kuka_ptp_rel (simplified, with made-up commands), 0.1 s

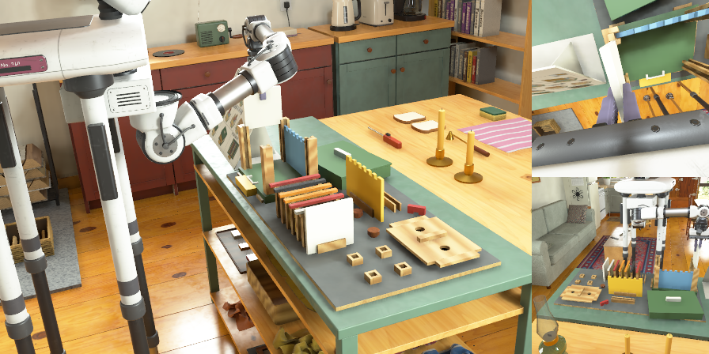R joints -9 112 -88 82 -69 94 84, 584 447 279, 0 0 -100, 13 -99 0, 9. Torso joints 645. Base. Camera 236 -1453 807, 16 91 -39, 98 -21 -7

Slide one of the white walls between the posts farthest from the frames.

PTP_REL {A1 0.14, A2 -1.01, A3 -0.89, A4 1.08, A5 -0.88, A6 -1.30, A7 0.52}
GRIP(0.5)
